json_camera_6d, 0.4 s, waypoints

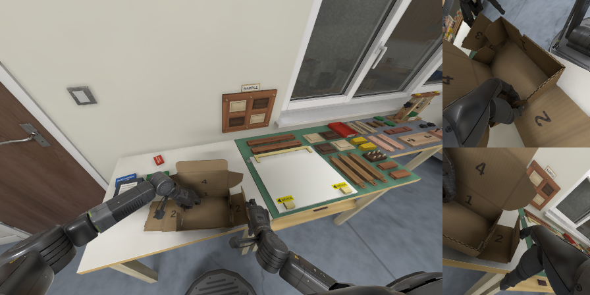R 121 300 630, -4 51 86, 4 -86 51, 96, tips 15 -12 123, 23 107 124, 6 107 125, -10 40 66, -22 39 60. L -179 278 703, -30 59 75, -95 -18 -24, 25, tips 17 -42 122, 21 -56 121, -1 -107 123, -13 -106 122, -27 -103 103. Base. Camera 707, 0 -74 -67
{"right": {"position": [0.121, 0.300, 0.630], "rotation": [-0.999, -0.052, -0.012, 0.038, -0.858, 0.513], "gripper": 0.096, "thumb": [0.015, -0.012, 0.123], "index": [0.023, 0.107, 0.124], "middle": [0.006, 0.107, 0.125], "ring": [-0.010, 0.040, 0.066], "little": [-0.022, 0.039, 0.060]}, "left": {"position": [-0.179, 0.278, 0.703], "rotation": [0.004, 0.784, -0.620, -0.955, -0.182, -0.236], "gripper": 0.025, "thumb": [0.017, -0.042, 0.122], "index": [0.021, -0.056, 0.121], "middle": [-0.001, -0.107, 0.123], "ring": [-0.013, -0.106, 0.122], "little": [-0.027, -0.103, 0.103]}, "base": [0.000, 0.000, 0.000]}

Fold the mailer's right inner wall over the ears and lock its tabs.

{"right": {"position": [0.064, 0.297, 0.615], "rotation": [-0.982, -0.158, 0.105, 0.185, -0.919, 0.347], "gripper": 0.096, "thumb": [0.015, -0.012, 0.123], "index": [0.025, 0.104, 0.125], "middle": [0.007, 0.107, 0.125], "ring": [-0.010, 0.040, 0.066], "little": [-0.022, 0.039, 0.060]}, "left": {"position": [-0.180, 0.287, 0.708], "rotation": [-0.004, 0.772, -0.636, -0.945, -0.210, -0.249], "gripper": 0.009, "thumb": [0.013, -0.062, 0.112], "index": [0.020, -0.044, 0.115], "middle": [-0.002, -0.115, 0.122], "ring": [-0.012, -0.107, 0.122], "little": [-0.027, -0.104, 0.103]}, "base": [0.000, 0.000, 0.001]}
